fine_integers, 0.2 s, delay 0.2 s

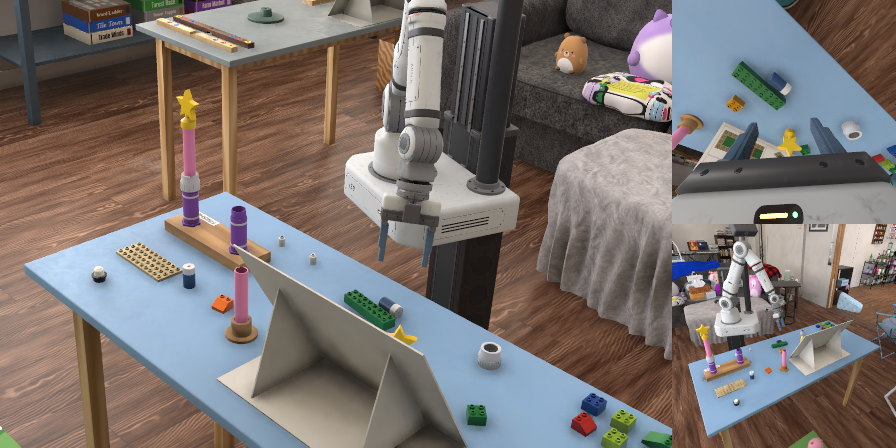R 273 378 137, 22 23 -95, -87 49 -8, 75. Camera 1112 1711 1035, -40 -79 -47, -90 44 5
27347,37766,13726,-14473,24332,1275,7467

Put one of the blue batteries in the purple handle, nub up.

27144,36551,12253,-23278,16135,-1643,7467
